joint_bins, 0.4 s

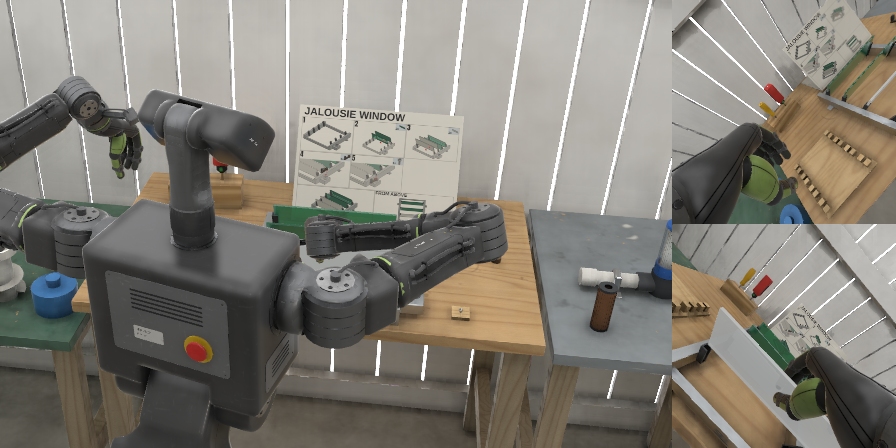R joints 93 32 -110 124 19 -67 87, 480 -22 158, 38 4 -92, 82 44 36, 0, tips 15 39 124, 21 56 124, 5 52 125, -12 52 122, -28 53 110. L joints 84 87 -61 117 82 -79 30, 421 395 301, 0 0 -100, -100 0 0, 26, tips 15 -26 125, 21 -67 125, 4 -67 125, -13 -68 122, -28 -70 109. Torso joints 445. Base. Camera -892 -553 1134, 80 29 -52, 36 -93 3

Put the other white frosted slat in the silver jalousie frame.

125 129 126 125 125 133 126 0 128 128 128 128 128 128 128 128 128 128 128 128 128 128 128 128 128 128 128 128 128 128 69 128 128 128 128 128 128 128 128 128 128 128 128 128 128 128 128 128 128 128
